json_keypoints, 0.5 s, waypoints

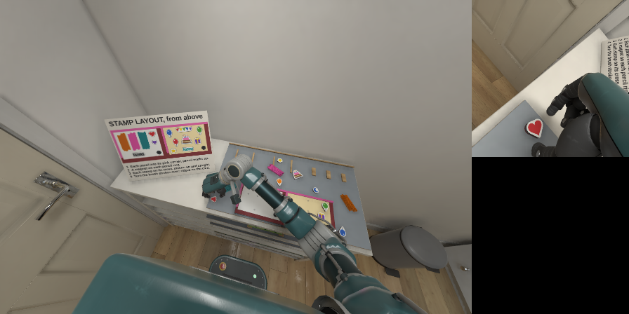R 353 168 59, 0 -1 -100, -30 95 -1, 24, tips 15 20 124, 16 74 125, 6 43 74, -10 40 66, -21 39 59. Base. Head 14 54. Camera 125 17 696, 57 14 -81, 24 -97 0
{"arm": {"points": [352.5, 168.4, 179.0, 359.6, 146.9, 59.2, 346.4, 188.4, 58.8], "thumb": [15.2, 19.9, 124.3], "index": [15.5, 73.7, 125.3], "middle": [6.1, 43.3, 74.1], "ring": [-10.0, 39.9, 66.1], "little": [-21.2, 39.5, 59.3]}, "base": [0.0, 0.0, 0.000], "head": [0.245, 0.942]}

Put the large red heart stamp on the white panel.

{"arm": {"points": [351.8, 178.3, 163.6, 360.7, 158.1, 43.6, 344.9, 199.3, 43.6], "thumb": [15.3, 20.2, 124.3], "index": [15.4, 73.4, 125.2], "middle": [5.9, 43.1, 74.0], "little": [-20.9, 39.5, 59.3]}, "base": [-0.1, -0.6, -0.001]}
